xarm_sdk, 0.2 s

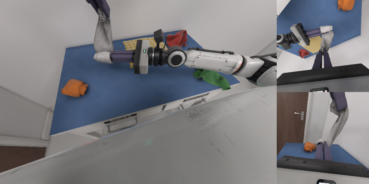R 470 -2 902, 42 90 -8, 91 -42 9, 4. L 471 -35 1041, 51 -27 -82, 47 88 0, 7. Base. Head -19 58. Camera 135 -22 1138, 50 -17 -85, -32 -95 0
right.set_servo_cartesian([470.3, -2.1, 902.0, 130.8, -83.3, 114.3])
right.set_gripper_position(28)
left.set_servo_cartesian([471.2, -35.3, 1040.6, 179.9, 35.4, 152.1])
left.set_gripper_position(47)
base.move(0.0, 0.0, 0.0)
head.move(-18.7, 58.1)

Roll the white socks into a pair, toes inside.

right.set_servo_cartesian([470.7, -1.9, 901.9, 213.5, -85.3, 31.9])
left.set_servo_cartesian([472.1, -34.5, 1037.5, 179.9, 35.4, 152.0])
left.set_gripper_position(37)
base.move(-0.1, 0.0, 0.0)
